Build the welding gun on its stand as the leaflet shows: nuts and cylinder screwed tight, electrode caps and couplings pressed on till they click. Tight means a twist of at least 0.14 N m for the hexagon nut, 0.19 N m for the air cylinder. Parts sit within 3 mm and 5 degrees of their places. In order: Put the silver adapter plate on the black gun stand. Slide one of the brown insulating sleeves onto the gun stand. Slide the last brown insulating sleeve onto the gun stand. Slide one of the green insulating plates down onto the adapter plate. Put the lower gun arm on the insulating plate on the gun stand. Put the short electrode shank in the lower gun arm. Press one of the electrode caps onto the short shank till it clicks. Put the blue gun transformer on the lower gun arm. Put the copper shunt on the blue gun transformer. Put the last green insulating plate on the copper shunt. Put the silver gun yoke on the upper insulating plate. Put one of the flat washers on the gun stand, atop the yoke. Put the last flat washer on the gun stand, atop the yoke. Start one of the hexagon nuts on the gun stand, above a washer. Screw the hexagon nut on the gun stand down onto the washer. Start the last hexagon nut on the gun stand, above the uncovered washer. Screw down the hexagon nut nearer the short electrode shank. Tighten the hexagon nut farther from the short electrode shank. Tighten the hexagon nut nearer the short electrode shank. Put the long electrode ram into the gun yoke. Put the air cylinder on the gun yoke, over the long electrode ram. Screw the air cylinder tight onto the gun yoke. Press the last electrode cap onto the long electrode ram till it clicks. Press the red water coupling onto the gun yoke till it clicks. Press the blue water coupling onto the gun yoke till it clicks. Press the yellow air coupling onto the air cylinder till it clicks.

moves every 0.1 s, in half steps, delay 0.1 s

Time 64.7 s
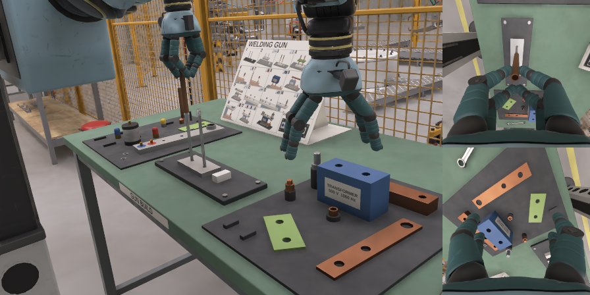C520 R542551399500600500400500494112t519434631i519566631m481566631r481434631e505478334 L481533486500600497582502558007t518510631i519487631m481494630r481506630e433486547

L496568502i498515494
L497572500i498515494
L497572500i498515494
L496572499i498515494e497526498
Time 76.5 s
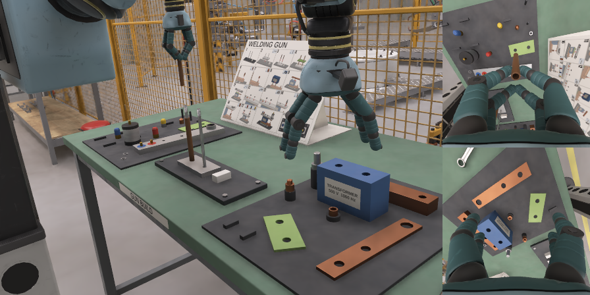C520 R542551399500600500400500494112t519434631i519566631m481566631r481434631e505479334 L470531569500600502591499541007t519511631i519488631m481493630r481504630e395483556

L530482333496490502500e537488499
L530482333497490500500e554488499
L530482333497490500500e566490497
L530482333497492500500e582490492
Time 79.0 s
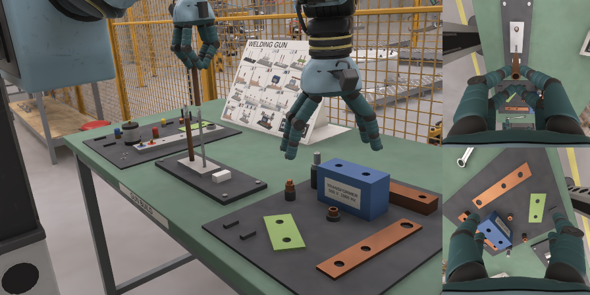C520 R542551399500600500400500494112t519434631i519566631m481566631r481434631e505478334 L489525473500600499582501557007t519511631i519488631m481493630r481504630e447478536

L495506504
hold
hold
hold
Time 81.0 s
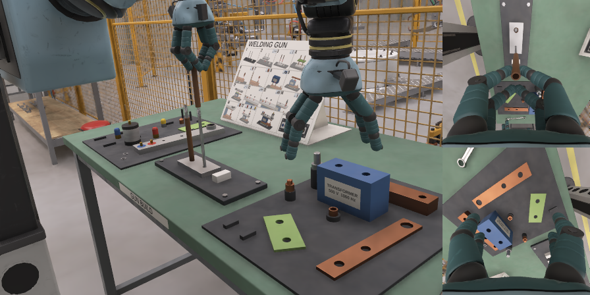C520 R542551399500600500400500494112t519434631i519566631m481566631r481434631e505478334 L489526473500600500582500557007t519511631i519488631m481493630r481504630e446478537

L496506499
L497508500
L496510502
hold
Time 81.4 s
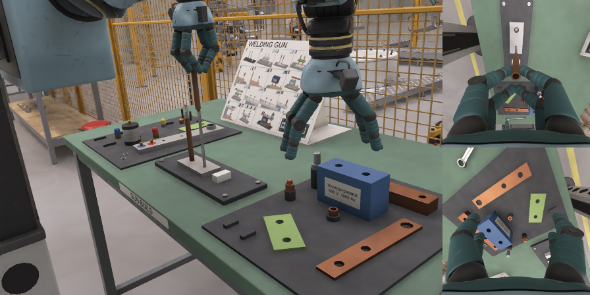C520 R542551399500600500400500494112t519434631i519566631m481566631r481434631e505478334 L489528473500600499582500557007t519511631i519488631m481493630r481504630e446479537

hold
hold
hold
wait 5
L497526500
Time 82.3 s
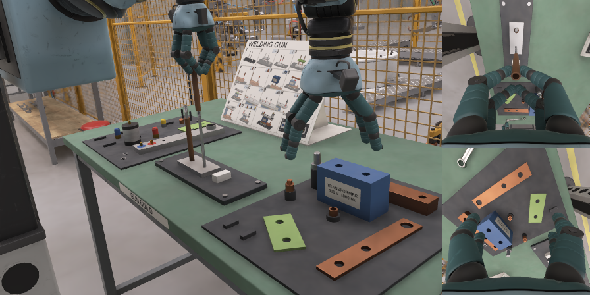C520 R542551399500600500400500494112t519434631i519566631m481566631r481434631e505478334 L489528473500600500582500557007t519511631i519488631m481493630r481504630e446479537

L497554500
L497572500
L496574499
L496572499500498497500e500524500
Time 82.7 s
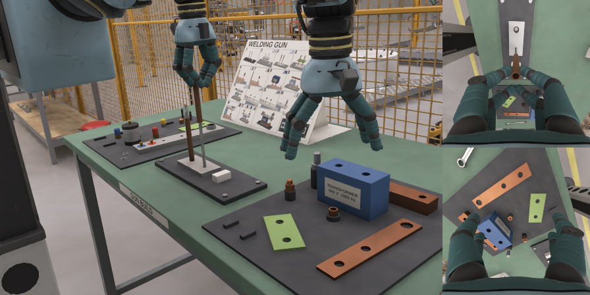C520 R542551399500600500400500494112t519434631i519566631m481566631r481434631e505478334 L489537473500600500582500557007t519511631i519488631m481493630r481504630e446482537

L496572499e498526499
Re502500501 L497572500
L496572502
L496574502
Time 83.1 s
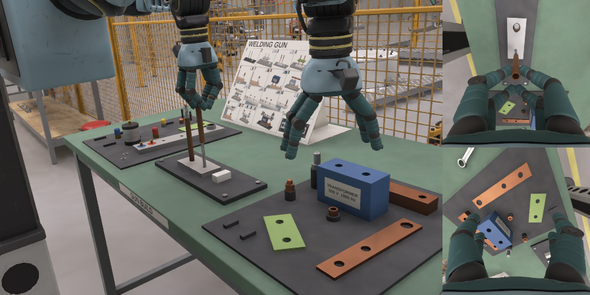C520 R542551399500600500400500494112t519434631i519566631m481566631r481434631e505478334 L489548473501600500581499558007t519511631i519488631m481493630r481504630e446487537

L496568502
L496558502
L494544501
L496528502
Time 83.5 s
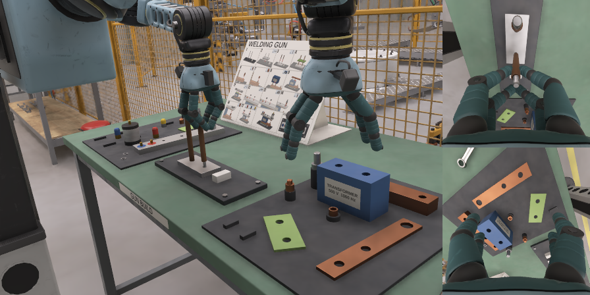C520 R542551399500600500400500494112t519434631i519566631m481566631r481434631e505478334 L489561473501600499581500558007t519511631i519488631m481493630r481504630e446493536

L496518502
hold
hold
hold
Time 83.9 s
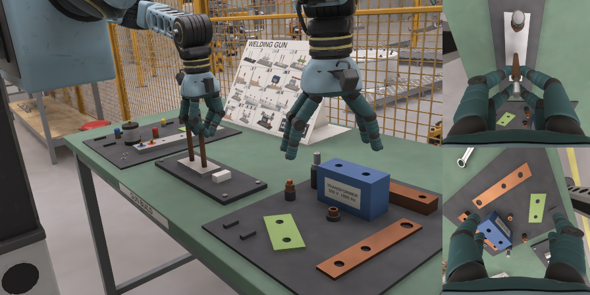C520 R542551399500600500400500494112t519434631i519566631m481566631r481434631e505478334 L489564473501600499582499558007t519511631i519488631m481493630r481504630e446495536

Lt500496498i500508497m500506497r500494497
Lt500499500i500499500m500501500r500501500
Lt500502500i500498500m500498500r500502500
Lt500504500i500496500m500496500r500504500
Lt500510500i500490500m500489500r500513500
Lt500510500i500490500m500489500r500513500
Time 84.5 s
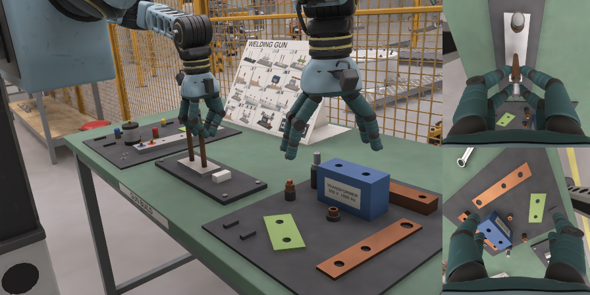C520 R542551399500600500400500494112t519434631i519566631m481566631r481434631e505478334 L489564473501600500581499558013t519514631i519485631m481490630r481508631e446495536

Lt500505500i500496500r500511500
hold
L497494500
L497484500m500499500
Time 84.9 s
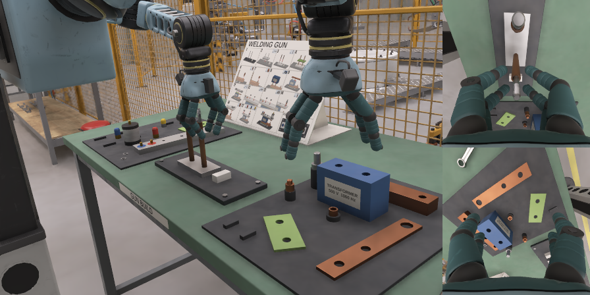C520 R542551399500600500400500494112t519434631i519566631m481566631r481434631e505478334 L489564473501600499581499558026t519521631i519479631m481481631r481520631e446495536

L497464500e503476502
L497440500
L496422499
L496416499
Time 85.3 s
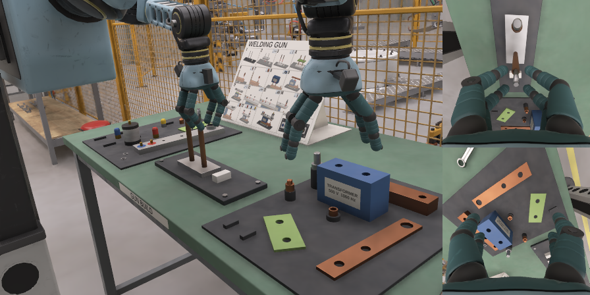C520 R542551399500600500400500494112t519434631i519566631m481566631r481434631e505479334 L489557473502600499581499558025t519521631i519479631m481480631r481520631e446492536

L497430500
L497458500
L497482500
hold
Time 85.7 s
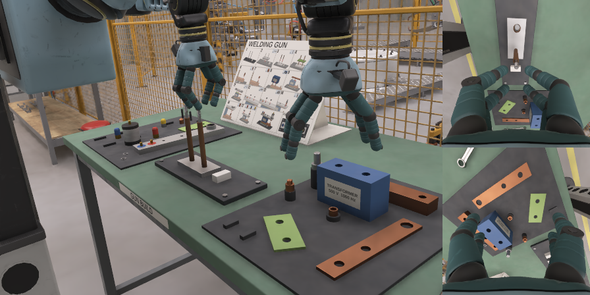C520 R542551399500600500400500494112t519434631i519566631m481566631r481434631e505479334 L489547473502600499581499558025t519521631i519479631m481480631r481520631e446487537

hold
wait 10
R487480498 L494480513500502500500
R473466496t500506500i500494500m500494500r500506500 L488466528500504500500t500501500i500499500m500498500r500502500
R446472496t500512500i500488500m500488500r500512500 L473470569500510500500
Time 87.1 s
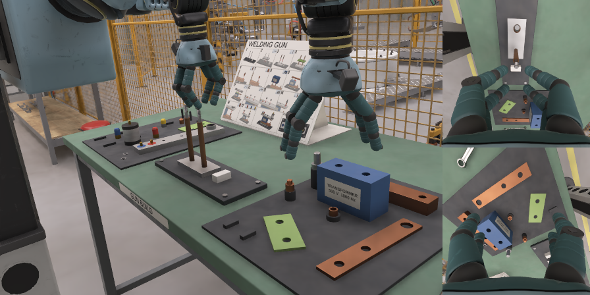C520 R542551399500600500400500494112t519434631i519566631m481566631r481434631e505478334 L489546473501600499581499558025t519521631i519479631m481480631r481520631e445486537

R423496497t500512500 L459488606500516500500
R429530504t500511500i500489500m500489500r500511500 L450504636502518501500i500499500
R448560507t500511500i500489500m500489500r500511500 L448512647502520501500
R460594498t500511496i500489498m500489498r500511498 L448514650502520501500
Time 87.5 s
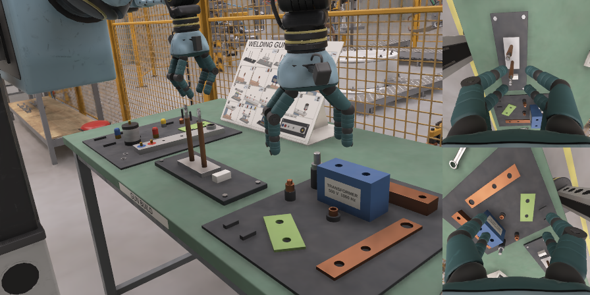C520 R532549398501600500400501494091t519447631i519554631m481554631r481446631e500474332 L484543488502600499586499552027t519522631i519479631m481478631r481522631e433485547

R460620484t500511490i500489493m500489493r500511493 L449514648502520501500
R460632477t500513485i500488487m500488487r500512487 L447514648502520501500
R466632479t500505491i500494491m500494491r500506491 L445514647502520501500
R478614487t500505493i500495492m500495492r500505492 L444514649502522501500e389492508
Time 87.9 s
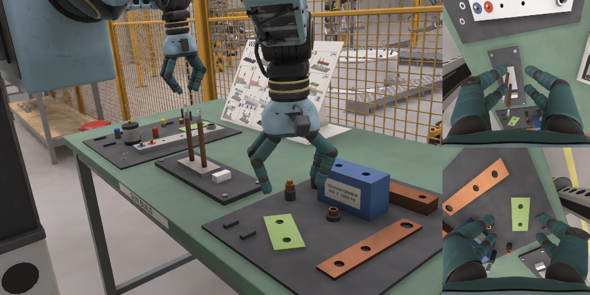C520 R526565398500600500400500494067t519460625i519542628m481542628r481458628e503477333 L477545511501600499591499542027t519522631i519478631m481478631r481522631e410486555

R487590494t500500499i500498497m500498497r500502497 L445514650503522502500
R494554498t500505499i500493499m500493499r500507499 L445512650503520502500
Rt500501499i500497497m500497497r500503497 L445512650502520501500
Rt500505499i500494499m500494499r500506499 L445514650502520501500
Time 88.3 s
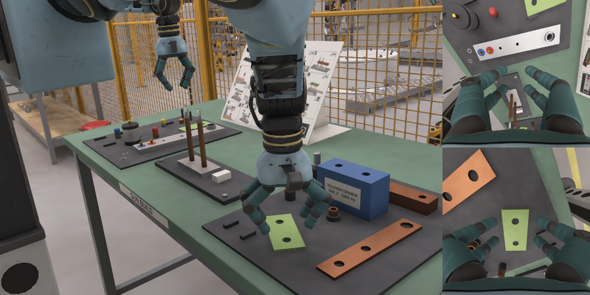C520 R523585396500600500400500494053t519466617i519535619m481535619r481465619e508484336 L467547539501600499596500529027t519522631i519478631m481478631r481522631e392485556

R498500499t500508496i500489496m500489496r500511496 L445514650503520500500
Rt500501499i500500499m500499499r500501499 L445514650504520501500
Rt500496500i500503498m500503498r500497498 L448512647504520501500
L456510625503518502500
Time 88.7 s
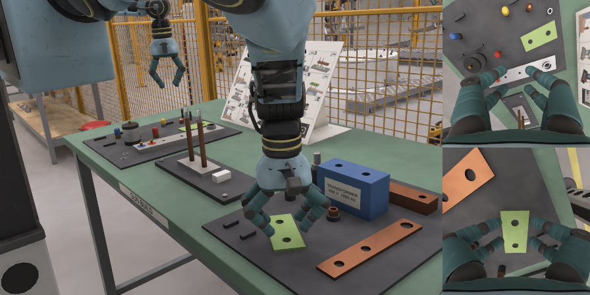C520 R523585396500600500400500494038t519473614i519527617m481527617r481473617e508485336 L458550564500600499598500518027t519522631i519478631m481478631r481522631e382485554

Rt500497501 L464508597502514501500
L476506559
L488502528503504500500
hold
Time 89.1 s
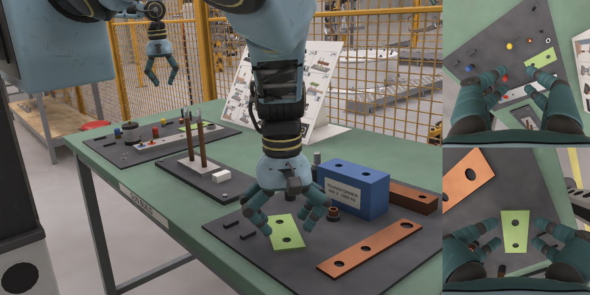C520 R523585396500600500400500494049t519467616i519533616m481533616r481467616e508485336 L452551582500600499600500509027t519522631i519478631m481478631r481522631e381486554

hold
hold
hold
R498500499
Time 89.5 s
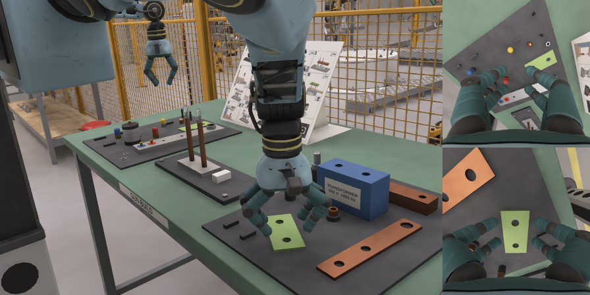C520 R523585396500600500400500494049t519467616i519533616m481533616r481467616e508485336 L451551583500600500600500509027t519522631i519478631m481478631r481522631e381486554

hold
L500498497
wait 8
R502514501
R503528502
R503536502
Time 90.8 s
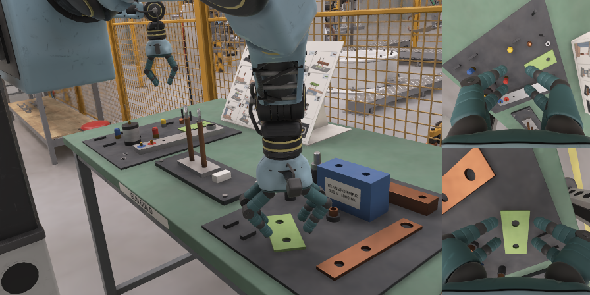C520 R523587396500600500400500494049t519467616i519533616m481533616r481468616e508485336 L451551583500600500600500509027t519522631i519478631m481478631r481522631e381486554

R500534500 L501500498
R498526499
R498516499
R498508499
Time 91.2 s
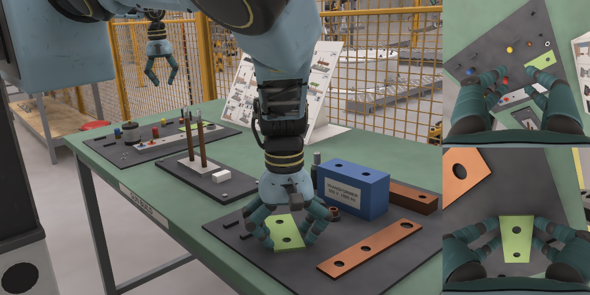C520 R524592396500600500400500494049t519467616i519533616m481533616r481468616e510489338 L452551583500600500600500509027t519522631i519478631m481478631r481522631e381486554

hold
R498502499
hold
Rt500505496i500495496m500495496r500505496
R498504499
Rt500506497i500496498m500499500r500507496
